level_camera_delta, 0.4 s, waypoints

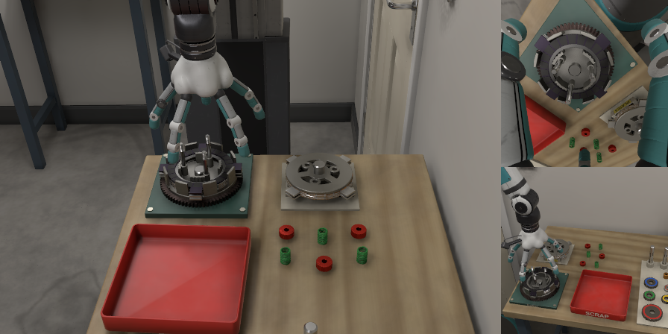R -103 585 907, 1 100 0, 97 -1 -23, 158, tips 0 -100 141, 95 -31 141, 59 81 141, -59 81 141, -95 -31 141. Base. Camera 1562, -3 59 80, 100 5 0

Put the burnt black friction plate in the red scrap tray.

R452508500500480501500t500501501i500501501m500500500r500500500l500500500
